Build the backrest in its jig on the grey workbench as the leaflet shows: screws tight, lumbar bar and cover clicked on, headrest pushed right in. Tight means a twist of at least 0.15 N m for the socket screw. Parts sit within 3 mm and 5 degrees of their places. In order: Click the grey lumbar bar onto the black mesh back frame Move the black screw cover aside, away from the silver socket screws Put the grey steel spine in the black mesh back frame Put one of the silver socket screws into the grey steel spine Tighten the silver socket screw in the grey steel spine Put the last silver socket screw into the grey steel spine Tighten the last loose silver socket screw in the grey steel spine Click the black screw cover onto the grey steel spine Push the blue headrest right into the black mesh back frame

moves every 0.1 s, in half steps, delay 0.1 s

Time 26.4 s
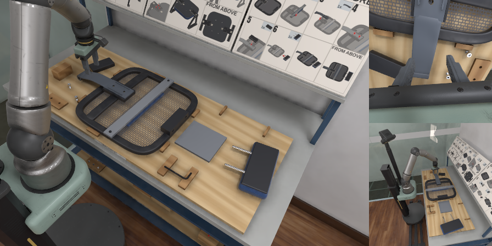C548 R411691493500600500473500404041e412579420

R404508491500438500500
R415536493501440502500
R432554494501444502500
R455556496500454500500
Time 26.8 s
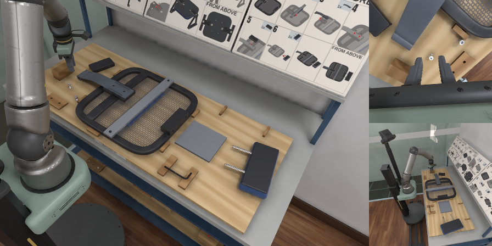C548 R389694491500600500525500403028e407581423

R473546496500468500500
R489526498501484502500
hold
R500500500500500500500
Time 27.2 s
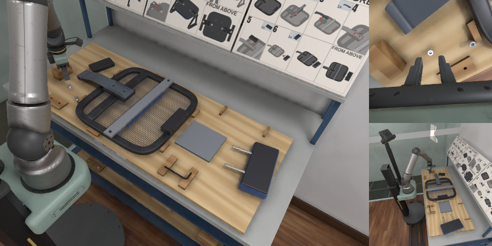C548 R384702491500600500544500410028e407583427

R500500500
R500502500500496500500
R500508500500480500500
R500518500500462500500
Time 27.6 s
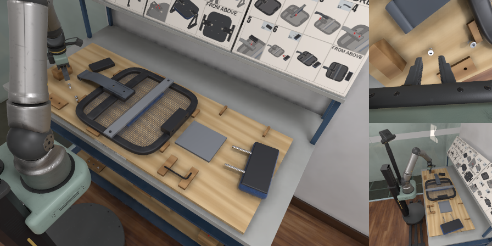C548 R384702490500600500546500411028e407583427

R500524500500448500500
R502526499500444500500
R500532500500458500500
R500534500500476500500
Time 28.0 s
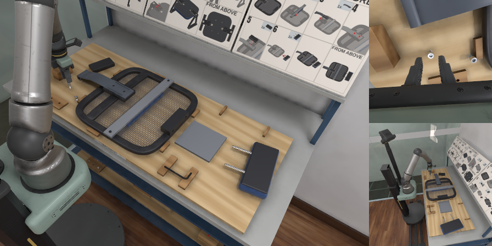C548 R384707490500600500574500433028e411586431

R500528500500488500500
R500518500500496500472
R499510498
hold
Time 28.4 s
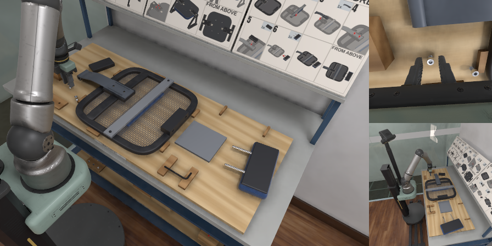C548 R384713490500600499581500442020e412589434

hold
hold
hold
hold
